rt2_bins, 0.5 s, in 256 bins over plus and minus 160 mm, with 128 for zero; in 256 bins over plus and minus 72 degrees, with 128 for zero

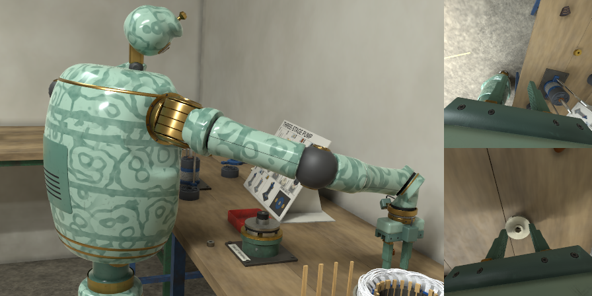R 528 -517 883, -1 -1 -100, 98 -21 -1, 45. L 337 562 1072, 0 0 -100, 97 -26 0, 42. Base. Camera -547 -1249 1412, 57 79 -20, 82 -57 5

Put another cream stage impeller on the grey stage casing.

0 128 128 122 128 128 128 150 128 128 128 128 128 128 157 128 128 128
